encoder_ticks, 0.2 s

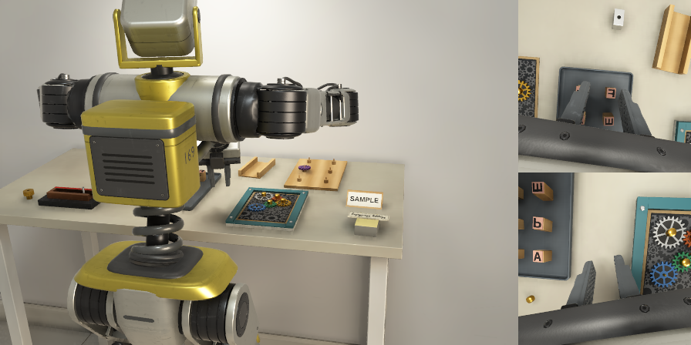R joints 78 17 -95 125 -125 91 91, 335 7 874, 34 9 -94, 28 -96 1, 27. L joints 77 42 -82 108 60 -80 -120, 502 143 905, 41 -5 -91, -12 -99 0, 40. Torso joints 383. Base. Camera -914 -451 1387, 90 26 -35, 26 -96 -3
2938,2245,969,3467,630,3079,3087,27,2924,2526,1116,3277,2732,1142,678,40,383,0,0,2048

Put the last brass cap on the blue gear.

2935,2154,966,3423,628,3058,3030,27,2924,2527,1116,3277,2731,1144,677,40,383,0,0,2048
